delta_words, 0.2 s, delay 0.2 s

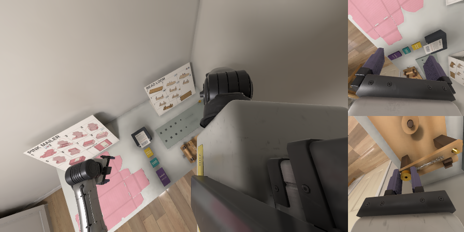R 355 863 166, 0 100 0, -25 0 97, 24. L -337 647 -37, 0 100 0, 7 0 100, 94. Base. Head -86 69. Camera 975, 0 93 36, 100 0 0

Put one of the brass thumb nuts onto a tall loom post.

R down 1 away 1 cw 52 close 24 L right 0
